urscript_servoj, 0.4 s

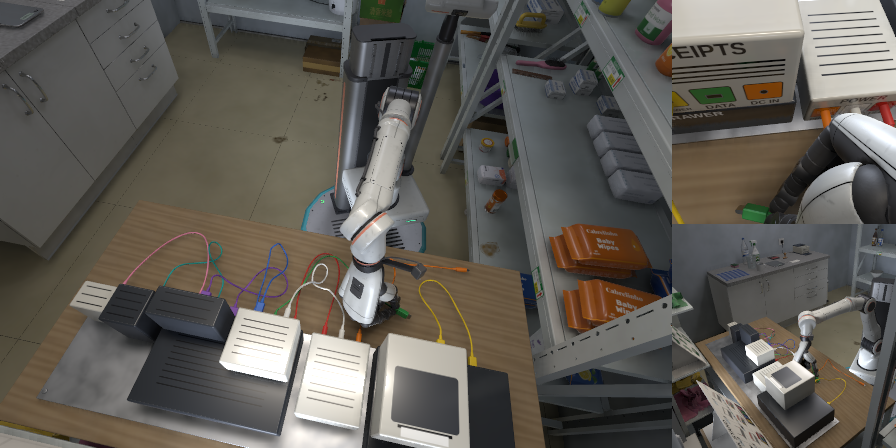R joints 29 15 77 -14 90 6, 614 -191 28, -3 61 -79, 52 -67 -53, 0, tips 21 54 176, 23 74 178, 9 63 93, -14 60 83, -31 58 75. Torso joints 175. Base. Camera 854 -434 810, -54 18 -82, 24 97 5
servoj([0.5130, 0.2679, 1.3379, -0.2432, 1.5776, 0.1086])
rq_move(255)
set_thumb([0.021, 0.054, 0.176])
set_index([0.023, 0.074, 0.178])
set_middle([0.009, 0.063, 0.093])
set_ring([-0.014, 0.060, 0.083])
set_little([-0.031, 0.058, 0.075])
set_torso([0.175])
set_base([0.000, 0.000, 0.0000])

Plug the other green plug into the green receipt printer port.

servoj([0.5245, 0.3618, 1.2124, -0.2941, 1.7566, 0.0426])
set_thumb([0.021, 0.061, 0.174])
set_index([0.024, 0.068, 0.176])
set_ring([-0.015, 0.060, 0.084])
set_little([-0.030, 0.058, 0.076])
set_base([0.000, 0.000, 0.0001])
